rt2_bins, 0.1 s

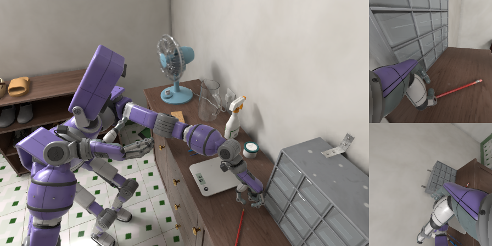R 446 -83 360, 30 95 13, 94 -27 -20, 96, tips 15 -12 123, 21 106 124, 4 106 125, -13 107 122. L 822 17 39, 8 -42 -91, -100 -4 -7, 7, tips 17 -31 106, 18 -63 108, 6 -43 74, -10 -40 66. Camera 789 -493 820, -31 70 -64, 91 41 0

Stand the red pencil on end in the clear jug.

0 128 128 128 128 128 128 0 128 128 128 128 128 128 128 128 128 128 128 128 125 124 124 128 128 128 235 128 128 128 128 128 128 128 128 128 128 128 128
